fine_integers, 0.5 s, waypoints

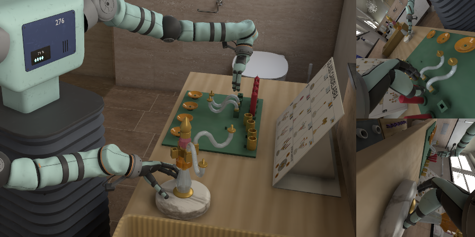R 469 35 36, 80 14 -59, -11 99 8, 79, tips 3 -6 103, 13 87 104, 3 85 105. L 378 600 109, 3 1 -100, -36 93 0, 26, tips 13 -20 104, 20 -59 105, 6 -58 105. Base. Camera 1036 -834 818, -47 74 -48, 84 55 2
46864,3528,3641,-838,21994,1479,7931,294,-607,10330,1308,8707,10417,282,8460,10549,37819,59956,10927,-5700,30574,51,2584,1255,-2008,10417,2006,-5855,10547,565,-5848,10521,0,0,0

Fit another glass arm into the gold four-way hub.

46953,3444,2983,-857,22084,1415,7838,1250,-621,10455,1782,8548,10507,310,8437,10545,37947,59880,6682,-5683,30494,159,2637,1264,-1935,10419,2003,-5778,10543,563,-5854,10518,16,-11,-3
